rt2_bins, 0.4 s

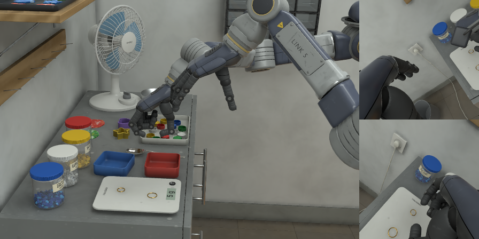R 663 111 985, -2 17 -99, 98 17 1, 20, tips 17 23 106, 17 72 108, 6 43 74, -10 40 66, -22 39 59. L 539 256 1133, 0 0 -100, -100 0 0, 96, tips 15 12 123, 21 -106 124, 4 -106 125, -13 -107 122, -28 -104 102. Camera 553 1213 1481, 4 -93 -37, -100 -5 2

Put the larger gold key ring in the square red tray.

0 128 128 94 128 128 128 202 128 128 128 128 128 128 128 128 128 128 128 128 128 128 128 128 128 94 128 128 128 0 128 128 128 128 128 128 128 128 128 128 128 128 128 128 128
